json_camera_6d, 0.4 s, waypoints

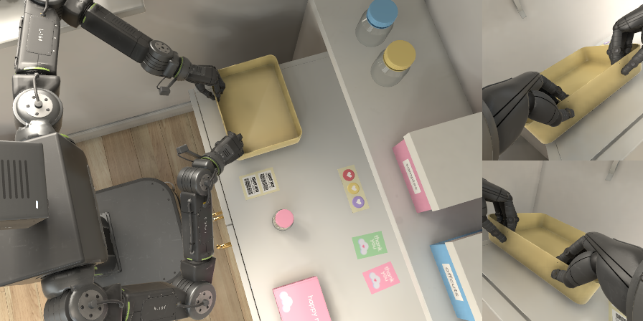R -32 -65 1200, 4 -31 95, 82 -53 -21, 0, tips 15 30 104, 21 42 106, 4 40 103, -11 38 102, -23 40 92. L -70 -184 1229, 33 49 81, -94 15 29, 0, tips 15 -30 104, 23 -42 106, 4 -41 103, -10 -39 103, -23 -41 92. Camera 1203, 0 -22 -97
{"right": {"position": [-0.032, -0.065, 1.200], "rotation": [-0.569, -0.789, -0.230, 0.821, -0.532, -0.208], "gripper": 0.000, "thumb": [0.015, 0.030, 0.104], "index": [0.021, 0.042, 0.106], "middle": [0.004, 0.040, 0.103], "ring": [-0.011, 0.038, 0.102], "little": [-0.023, 0.040, 0.092]}, "left": {"position": [-0.070, -0.184, 1.229], "rotation": [-0.020, 0.858, -0.513, -0.944, 0.153, 0.292], "gripper": 0.000, "thumb": [0.015, -0.030, 0.104], "index": [0.023, -0.042, 0.106], "middle": [0.004, -0.041, 0.103], "ring": [-0.010, -0.039, 0.103], "little": [-0.023, -0.041, 0.092]}}

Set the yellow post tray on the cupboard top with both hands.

{"right": {"position": [-0.018, -0.074, 1.175], "rotation": [-0.572, -0.787, -0.231, 0.819, -0.534, -0.209], "gripper": 0.000, "thumb": [0.015, 0.049, 0.096], "index": [0.016, 0.029, 0.100], "middle": [0.004, 0.041, 0.103], "ring": [-0.010, 0.038, 0.102], "little": [-0.023, 0.040, 0.092]}, "left": {"position": [-0.055, -0.190, 1.203], "rotation": [-0.027, 0.858, -0.513, -0.943, 0.148, 0.297], "gripper": 0.000, "thumb": [0.015, -0.050, 0.097], "index": [0.016, -0.030, 0.100], "middle": [0.004, -0.041, 0.103], "ring": [-0.010, -0.040, 0.102], "little": [-0.023, -0.041, 0.092]}}
